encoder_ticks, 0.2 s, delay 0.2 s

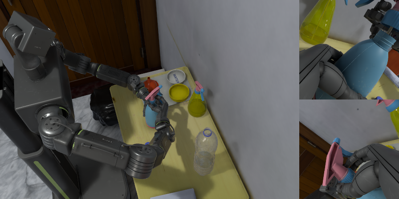R joints 80 36 -127 91 47 42 117, 456 -1 890, -48 88 -2, 87 47 -11, 28, tips 13 18 104, 20 58 105, 6 59 105, -8 36 47, -18 35 43. L joints 15 28 -43 86 116 -31 -10, 452 -3 776, -25 -93 -26, -97 26 0, 72, tips 13 5 104, 18 -82 106, 4 -78 105, -10 -80 102, -23 -78 91. Torso joints 693. Base. Camera 316 -849 2083, 9 58 -81, 96 -26 -8
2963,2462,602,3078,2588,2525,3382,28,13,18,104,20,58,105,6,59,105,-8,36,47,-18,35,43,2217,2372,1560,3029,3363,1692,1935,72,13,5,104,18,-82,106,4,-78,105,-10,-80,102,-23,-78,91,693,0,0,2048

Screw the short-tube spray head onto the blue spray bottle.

2946,2460,614,3066,2561,2513,3422,13,15,39,98,19,49,103,5,48,101,-9,35,47,-18,35,43,2217,2371,1560,3027,3363,1691,1934,57,14,-20,105,17,-74,108,4,-71,105,-10,-78,103,-23,-78,91,693,0,0,2048
